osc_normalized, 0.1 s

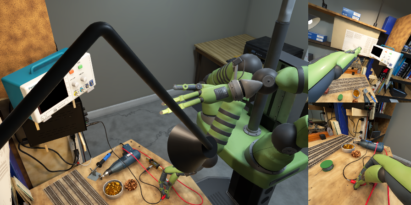R 524 98 914, 38 18 -91, 43 -91 0, 0, tips 16 34 146, 15 53 143, 7 35 79. L 462 92 1365, 33 -72 -61, -94 -26 -20, 31, tips 63 -122 85, 27 -162 112, 4 -174 119. Camera 871 675 1848, -37 -73 -57, -89 45 0

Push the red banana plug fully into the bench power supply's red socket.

[0.000, -0.001, 0.010, 0.000, 0.000, 0.000, 1.00, 0.000, 0.000, 0.000, 0.000, 0.000, 0.000, 0.000, 0.000, 0.000, 0.000, 0.000, 0.000, 0.000, 0.000, 0.000, 0.46, 0.000, 0.000, 0.000, 0.000, 0.000, 0.000, 0.000, 0.000, 0.000]
